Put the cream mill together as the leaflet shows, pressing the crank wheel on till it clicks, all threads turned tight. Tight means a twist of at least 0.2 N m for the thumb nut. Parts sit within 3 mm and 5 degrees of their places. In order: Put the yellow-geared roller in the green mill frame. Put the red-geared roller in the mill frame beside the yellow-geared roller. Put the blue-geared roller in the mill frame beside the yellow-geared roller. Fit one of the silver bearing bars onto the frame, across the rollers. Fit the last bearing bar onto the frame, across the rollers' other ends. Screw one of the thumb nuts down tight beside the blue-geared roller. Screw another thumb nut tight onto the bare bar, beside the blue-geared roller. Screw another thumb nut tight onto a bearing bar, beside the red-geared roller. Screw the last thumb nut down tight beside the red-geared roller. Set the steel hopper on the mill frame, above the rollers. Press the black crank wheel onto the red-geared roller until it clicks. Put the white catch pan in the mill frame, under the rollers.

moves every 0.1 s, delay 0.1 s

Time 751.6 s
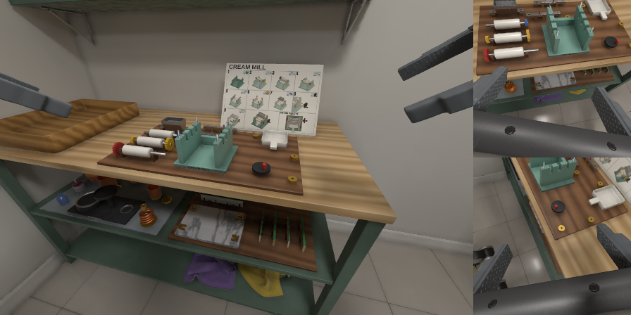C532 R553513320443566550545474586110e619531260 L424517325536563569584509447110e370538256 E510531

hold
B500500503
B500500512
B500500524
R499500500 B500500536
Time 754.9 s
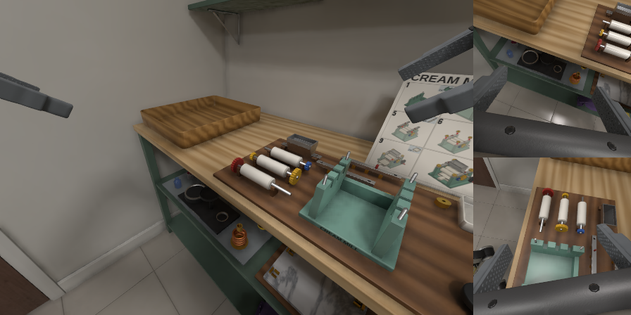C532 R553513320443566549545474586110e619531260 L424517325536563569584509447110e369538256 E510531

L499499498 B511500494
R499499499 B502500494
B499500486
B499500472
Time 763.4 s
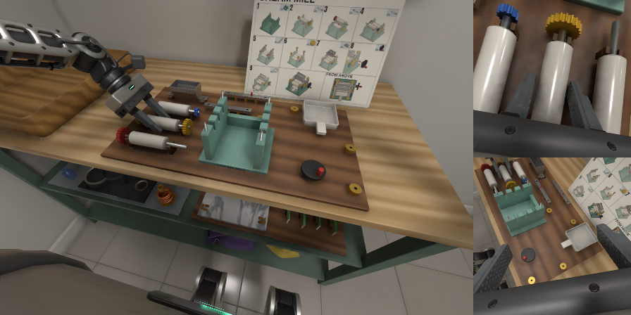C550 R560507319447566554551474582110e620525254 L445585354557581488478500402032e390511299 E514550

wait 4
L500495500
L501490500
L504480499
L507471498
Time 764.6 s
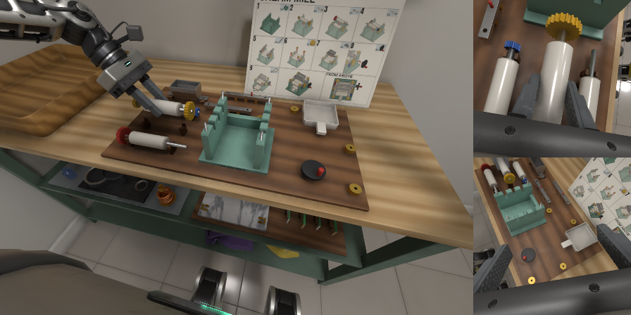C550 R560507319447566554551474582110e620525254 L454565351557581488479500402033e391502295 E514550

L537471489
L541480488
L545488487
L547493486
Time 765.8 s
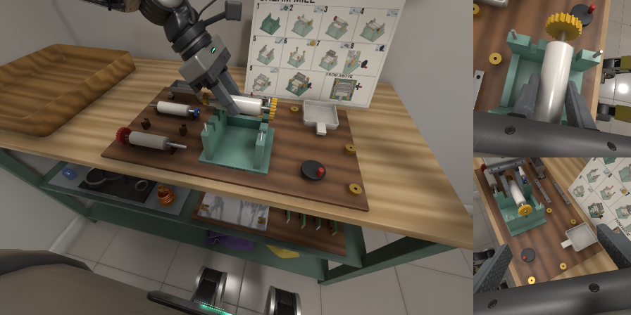C550 R560507319447566554551474582110e620525254 L498560339556582487478500402033e412491305 E514550

hold
hold
hold
L500503500
L500508501500499499500
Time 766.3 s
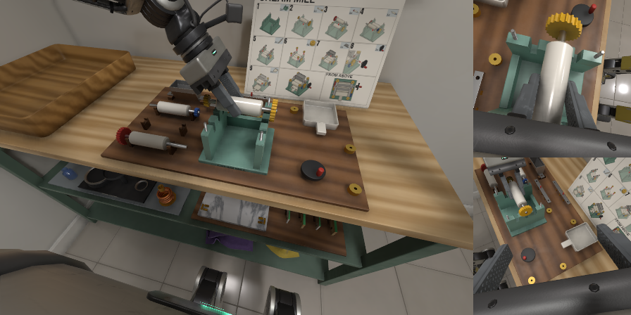C550 R560507319447566554551474582110e620526254 L498561339556582488478500402033e412491306 E514550

L500511500
L500510500
L500506500
hold
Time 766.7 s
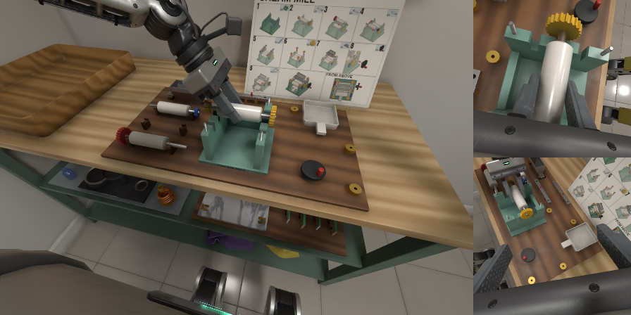C550 R560507319447566554551474582110e620525254 L498565339557581488479500402033e412493307 E514550

hold
hold
L500504500
L500508500
L500512500
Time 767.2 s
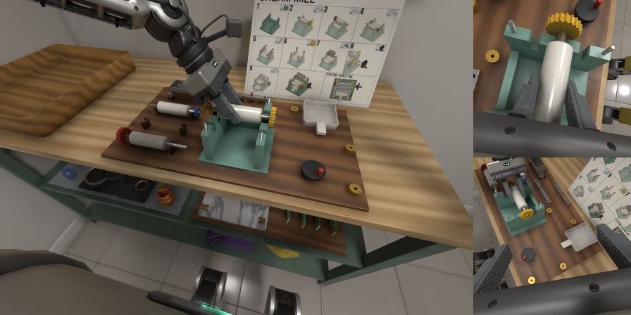C550 R560507319447566554551474582110e620526254 L498566339557581488479500402033e412494307 E514550

L500513500
L499512500
L499510500
L500505500
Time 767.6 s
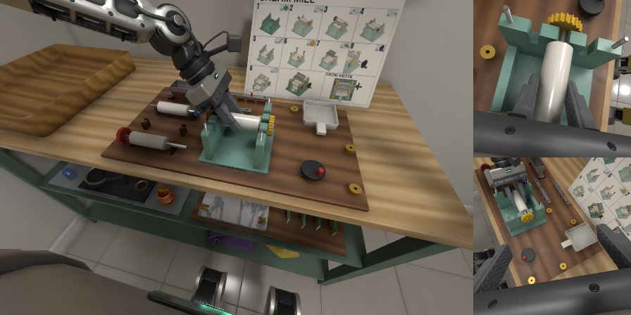C550 R560507319447566554551474582110e620525254 L498572339557581488479500402033e413496309 E514550

hold
hold
L500500500500500500511
hold
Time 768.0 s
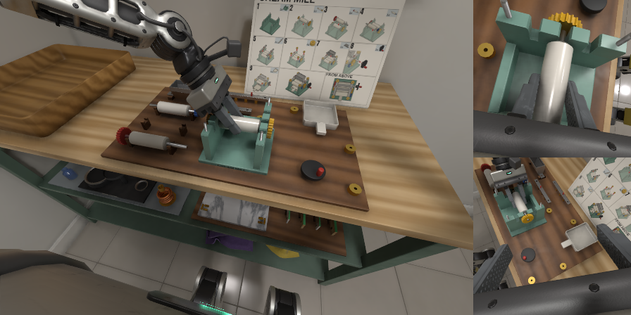C550 R560507319447566554551474582110e620526254 L498573339557581488479500402033e413497309 E514550

hold
hold
hold
L499496500
L498490500
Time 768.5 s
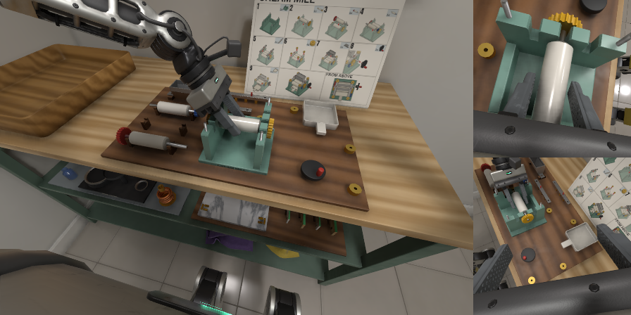C550 R560507319447566554551474582110e620526254 L497572339557581488479500402044e413496309 E514550

L496480499
L495471497
L495463495
L495458494
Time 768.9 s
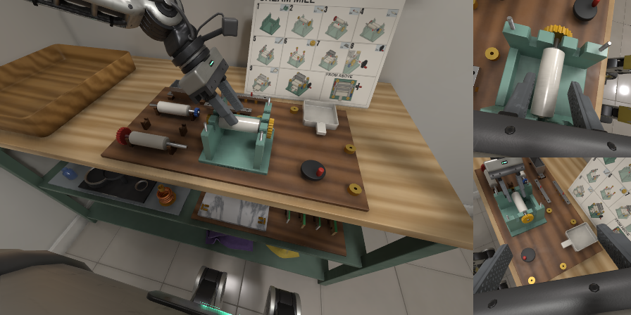C550 R560507319447566554551474582110e620526254 L495558338557581488479501402044e409491304 E514550

L496458493
L497462494
L498471496
L498482497
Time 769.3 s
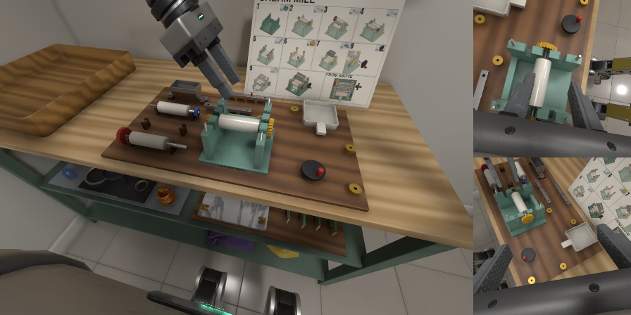C550 R560507319447566554551474582110e620526254 L494544335557581488479501402044e407486298 E514550

L499492498
hold
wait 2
L500500501
L498499502
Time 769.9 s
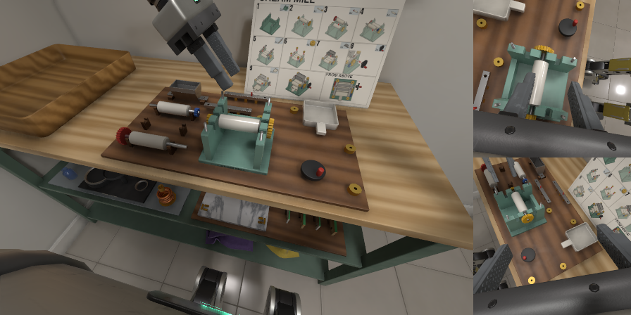C550 R560507319447566554551474582110e620526254 L494542335557581488479500402044e407485297 E514550

L494499503501499500500
L490498505502498501500
L487496507502497501500
L483495509502496501500e494495490
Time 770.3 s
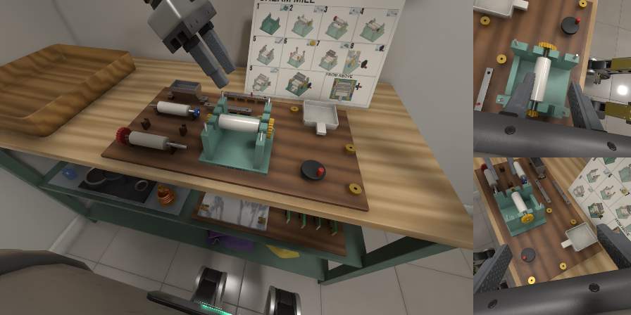C550 R560507319447566554551474582110e620526254 L491541337556582491481502402044e405485295 E514550

L478494511503495502500e492494487
L474493511503494502500e490496485
L471492511503494501500e488497484
L468491512504493501500e486497482
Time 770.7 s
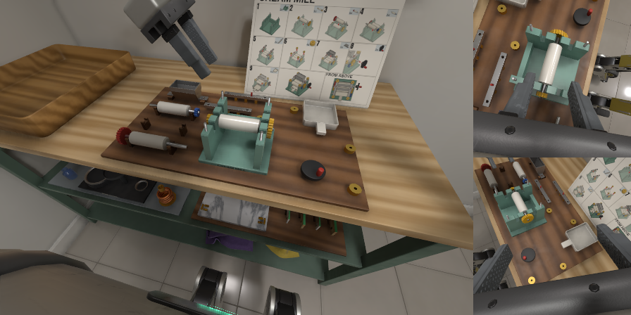C550 R560507319447566554551474582110e620525254 L480538341555583499489506401044e400483289 E514550

L464491511504493502500e485498480
L461491510503492501500e484500479
L459491509503492500500e483502477
L457491506503492500500e483504476
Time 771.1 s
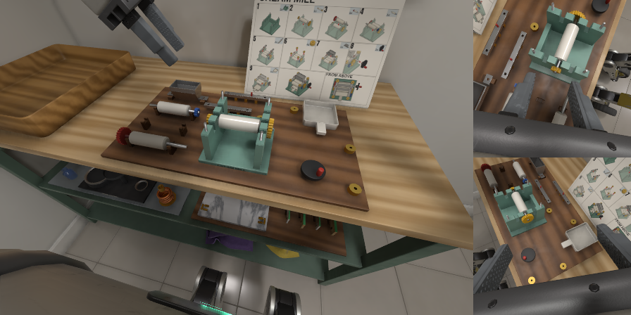C550 R560507319447566554551474582110e620526254 L464534346554584510500511401044e393484279 E514550

L456493504503491499500e483506476
L456495502502491499500e482509476
L457498499501492498500e482512477
L459501497501493497500e482515478
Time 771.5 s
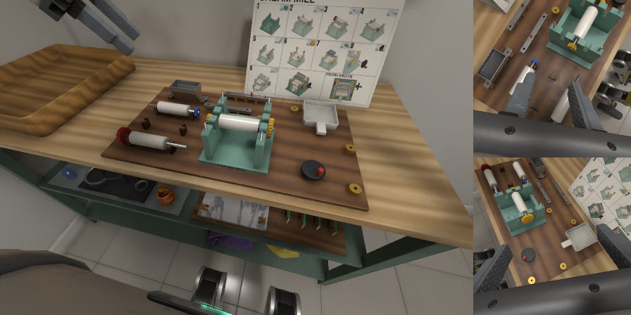C550 R560507319447566554551474582110e620525254 L444531347554582520514515402044e385488268 E514550

L461504495501494496500e483517479
L465507494500494495500e484519481
L469510493499495495500e485522484
L474513493498497495500e487524488
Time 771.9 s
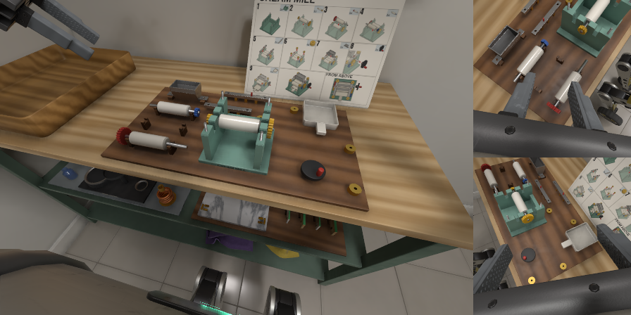C550 R560507319447566554551474582110e620526254 L427533344557578526524514404044e377497259 E514550

L479515493498499494500e488525491
L484517493498500494500e489526493
L490519493498501495500e491526496
L495520494497503495500e492528499
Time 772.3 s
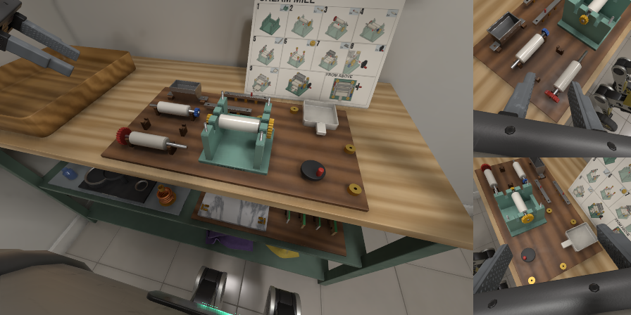C550 R560507319447566554551474582110e620526254 L419540341564573525527509404044e373509256 E514550

L500520495498504495500e494526503
L505519496498505495500e496523506
L508518496498506496500e497523508
L510517497498507497500e499520512
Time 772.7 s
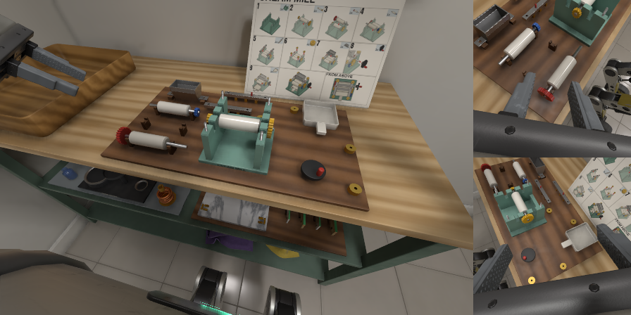C550 R560507319447566554551474582110e620525254 L420550339572567517519504402044e370519258 E514550

L513515498498508497500e500517514
L514513498498509498500e500516514
L515511498499509499500e501512515
L515510499499508500500e502509514
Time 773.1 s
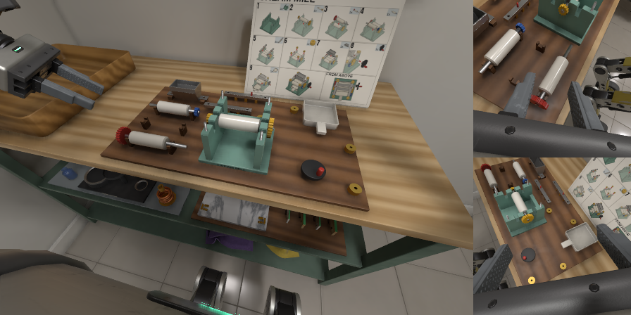C550 R560507319447566554551474582110e620525254 L425555338575565507508501400044e371526264 E514550

L514509499499508501500e502507515
L514507499500509501500e504505514
L513506499500508502500
L511505499500507502500
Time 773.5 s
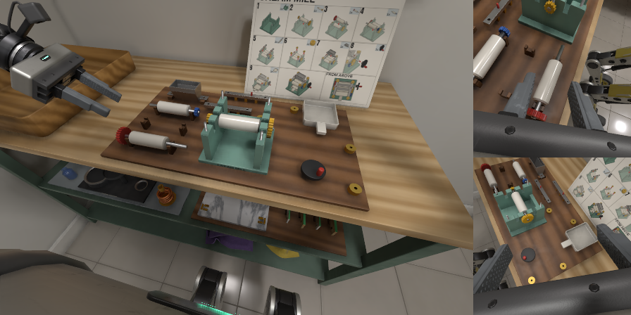C550 R560507319447566554551474582110e620525254 L432559338575566497495501400044e372529271 E514550

L509504499500507502500
L508503499500506503500e503501511
L507502499500505503500e503500509
L506501499500505502500
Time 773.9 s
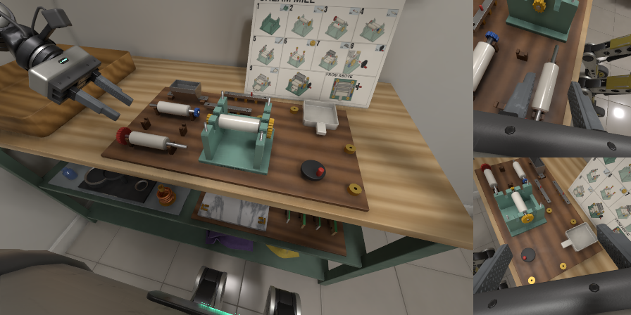C550 R560508319447566554551474582110e620526254 L436561337571569489485500401044e374530275 E514550

L504501500501504502500
L503501500501503502500
L503501500500502501500
L502500500500502501500
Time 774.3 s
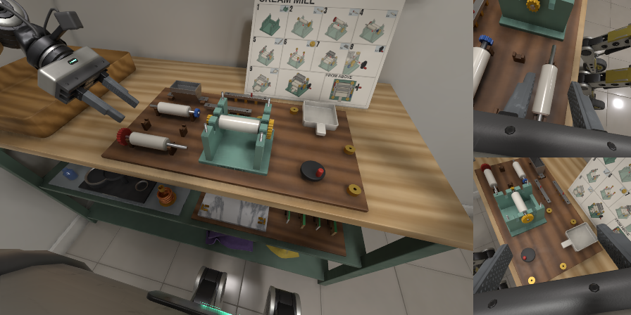C550 R560508319447566554551474582110e621526254 L438562337568571486479500402044e375531278 E514550

hold
hold
hold
L500506500500500500512
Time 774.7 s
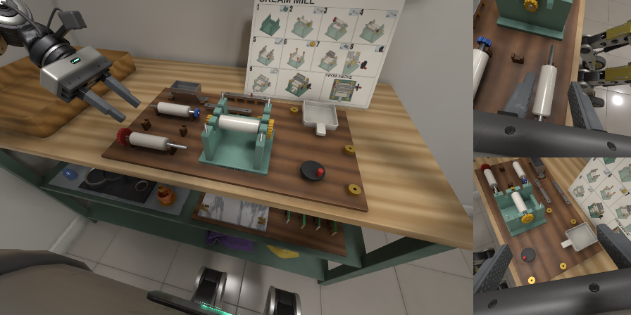C550 R560508319447566554551474582110e621526254 L438561337568572485478500402044e375531279 E514550

L500512500
L500520500
L502527500
L504531499
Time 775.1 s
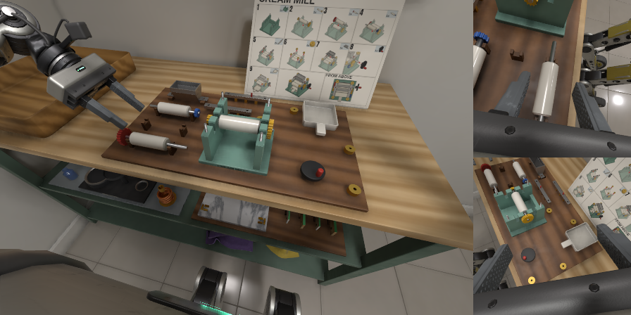C550 R560508319447566554551474582110e621526254 L438568337568572485478500402056e375532278 E514550

L505531499
L505526499
L505520499
L504512499
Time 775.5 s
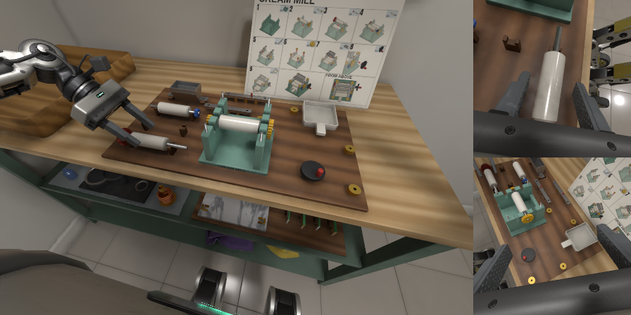C550 R560508319447566554551474582110e621526254 L440581337568572484478500403056e375534279 E514550

L502506499
hold
L500501500
L500500500500500500460
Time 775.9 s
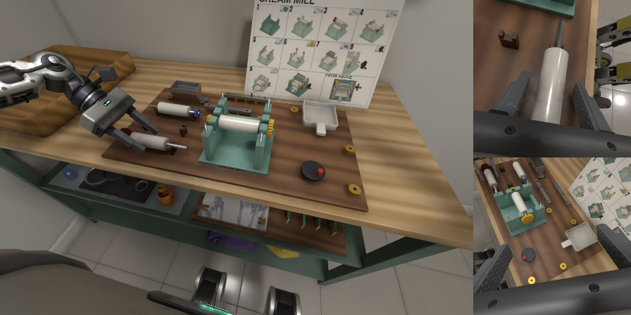C550 R560508319447566554551474582110e621526254 L441583336568572485478500403056e375534279 E514550

L500500500500499500460
L500500500500499500462
L500500500500500500500
hold
